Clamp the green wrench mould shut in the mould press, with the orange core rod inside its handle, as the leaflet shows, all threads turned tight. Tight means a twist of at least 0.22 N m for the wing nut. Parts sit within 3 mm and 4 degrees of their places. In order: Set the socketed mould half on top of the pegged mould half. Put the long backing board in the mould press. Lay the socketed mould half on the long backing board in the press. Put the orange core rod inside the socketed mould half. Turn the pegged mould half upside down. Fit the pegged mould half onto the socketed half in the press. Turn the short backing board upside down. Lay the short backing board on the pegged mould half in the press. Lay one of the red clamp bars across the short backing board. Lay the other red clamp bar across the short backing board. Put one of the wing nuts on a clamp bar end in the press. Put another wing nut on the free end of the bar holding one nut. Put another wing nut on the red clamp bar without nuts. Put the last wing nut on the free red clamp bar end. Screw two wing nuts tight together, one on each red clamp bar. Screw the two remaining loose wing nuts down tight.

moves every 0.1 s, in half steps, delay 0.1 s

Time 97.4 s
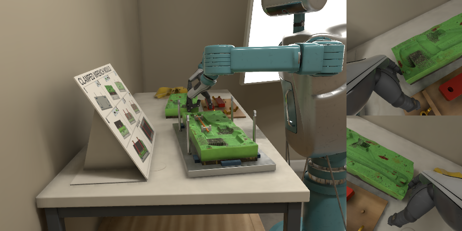C513 R532571672516593466402519508053t515500625i511593625m507544574e616532667 L525572574520592532598481495053t515499624i511407625m506456574e533515484

R497502476 L502498521i503500500
R498502472i506499501 L504498522i504500500
R496502472 L504498522
R494504471494492500500i507497502 L504498522504506499500i505501501
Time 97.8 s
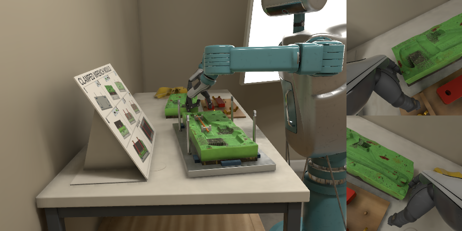C513 R532571671515593467402520510054t515500625i511596624m507544574e617531667 L525572576519593532598481497053t515499624i511406624m506456574e534515487

R494502471i508496502 L504498522
R496498474 L505492518i506502502
R495492475i509495502 L504486516i507503502
R494482477i510495502 L502478513
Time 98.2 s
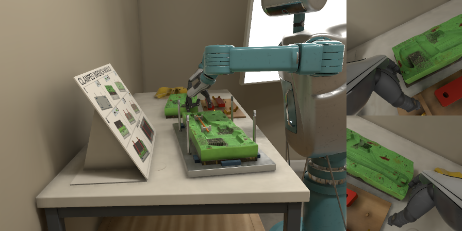C513 R532571670515593467403520511055t515500625i511596625m507544574e617531667 L525571578519593532598480498054t515499624i511404625m506456574e534515489

R492472479i511494502 L502470513i508505501
R494464479i511494501 L502462513i508505502
R491460481i512493501 L502456513i509506502
R489452482 L500448515i509507502e502470499
